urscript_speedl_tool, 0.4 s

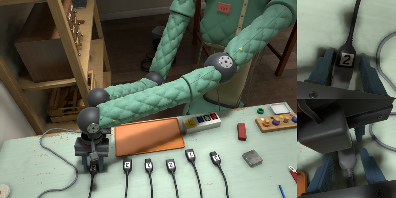R -248 764 491, -6 58 -81, -99 -14 -2, 44. L -248 774 440, -14 96 -24, -99 -15 -2, 44. Camera 799, -4 70 71, 100 6 0

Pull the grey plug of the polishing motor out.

speedl(in_tool([-0.021, -0.003, 0.023, 0.00, 0.00, 0.00]), a=5) # right
rq_move(152) # right
speedl(in_tool([-0.003, -0.001, 0.011, 0.01, 0.00, 0.00]), a=5) # left
rq_move(236) # left
